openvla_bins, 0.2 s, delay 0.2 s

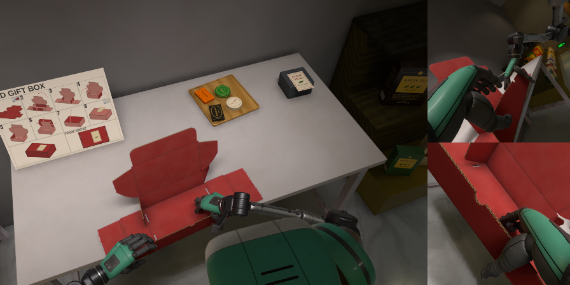R -15 265 1268, -2 63 78, -78 -50 38, 93, tips 15 -7 125, 21 102 126, 3 101 122, -12 98 122, -28 98 106. L -204 339 1109, 55 4 83, -52 80 30, 55, tips 15 -12 124, 22 -82 125, 4 -81 126, -12 -82 122, -27 -84 109. Base. Camera 1174, 1 -62 -78

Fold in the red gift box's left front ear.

128 128 128 128 128 128 247 128 128 128 128 128 128 128 128 128 128 128 128 128 128 128 122 107 141 128 131 131 146 128 128 128 128 128 128 128 128 128 128 128 128 128 128 128 128 128 128
